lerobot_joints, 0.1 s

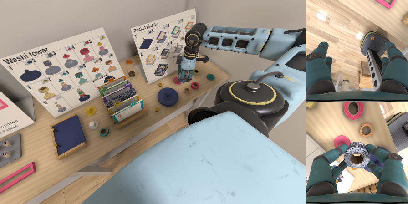R joints 70 103 -82 119 -92 78 58, 337 -453 94, 1 -1 -100, -75 66 -1, 33, tips 19 -24 130, 19 25 131, -19 25 130, -19 -25 131. L joints 110 111 -83 130 -79 115 -50, 267 432 249, -1 1 -100, 34 -94 -1, 112, tips 19 66 131, 19 -66 131, -19 -66 131, -19 66 131. Torso joints 673. Base. Head -40 59. Camera 103 -44 557, 40 -33 -85, -64 -77 0
{"right_j1.pos": 70.4, "right_j2.pos": 102.5, "right_j3.pos": -81.6, "right_j4.pos": 118.9, "right_j5.pos": -92.4, "right_j6.pos": 78.3, "right_j7.pos": 58.1, "right_grip.pos": 30, "right_thumb_x.pos": 19.0, "right_thumb_y.pos": -24.4, "right_thumb_z.pos": 130.2, "right_index_x.pos": 18.6, "right_index_y.pos": 24.7, "right_index_z.pos": 130.5, "right_middle_x.pos": -18.6, "right_middle_y.pos": 24.7, "right_middle_z.pos": 130.3, "right_ring_x.pos": -18.6, "right_ring_y.pos": -25.0, "right_ring_z.pos": 130.5, "left_j1.pos": 110.1, "left_j2.pos": 111.3, "left_j3.pos": -83.1, "left_j4.pos": 129.9, "left_j5.pos": -78.8, "left_j6.pos": 114.7, "left_j7.pos": -49.5, "left_grip.pos": 100, "left_thumb_x.pos": 18.6, "left_thumb_y.pos": 66.1, "left_thumb_z.pos": 131.0, "left_index_x.pos": 18.6, "left_index_y.pos": -66.1, "left_index_z.pos": 131.0, "left_middle_x.pos": -18.6, "left_middle_y.pos": -66.1, "left_middle_z.pos": 131.0, "left_ring_x.pos": -18.6, "left_ring_y.pos": 66.1, "left_ring_z.pos": 131.0, "t1.pos": 672.6, "forward.pos": 0.0, "left.pos": 0.0, "turn_left.pos": 0.0, "pan.pos": -40.0, "tilt.pos": 58.7}

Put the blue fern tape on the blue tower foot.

{"right_j1.pos": 69.7, "right_j2.pos": 98.9, "right_j3.pos": -79.6, "right_j4.pos": 129.5, "right_j5.pos": -94.1, "right_j6.pos": 80.3, "right_j7.pos": 59.3, "right_grip.pos": 16, "right_thumb_x.pos": 18.2, "right_thumb_y.pos": -15.9, "right_thumb_z.pos": 128.2, "right_index_x.pos": 18.6, "right_index_y.pos": 10.8, "right_index_z.pos": 126.5, "right_middle_x.pos": -18.6, "right_middle_y.pos": 10.8, "right_middle_z.pos": 126.4, "right_ring_x.pos": -18.6, "right_ring_y.pos": -10.9, "right_ring_z.pos": 126.6, "left_j1.pos": 110.1, "left_j2.pos": 111.3, "left_j3.pos": -83.1, "left_j4.pos": 129.8, "left_j5.pos": -78.7, "left_j6.pos": 114.6, "left_j7.pos": -49.6, "left_grip.pos": 100, "left_thumb_x.pos": 18.6, "left_thumb_y.pos": 66.1, "left_thumb_z.pos": 131.0, "left_index_x.pos": 18.6, "left_index_y.pos": -66.1, "left_index_z.pos": 131.0, "left_middle_x.pos": -18.6, "left_middle_y.pos": -66.1, "left_middle_z.pos": 131.0, "left_ring_x.pos": -18.6, "left_ring_y.pos": 66.1, "left_ring_z.pos": 131.0, "t1.pos": 672.6, "forward.pos": -0.1, "left.pos": -0.2, "turn_left.pos": 0.0, "pan.pos": -40.0, "tilt.pos": 58.7}
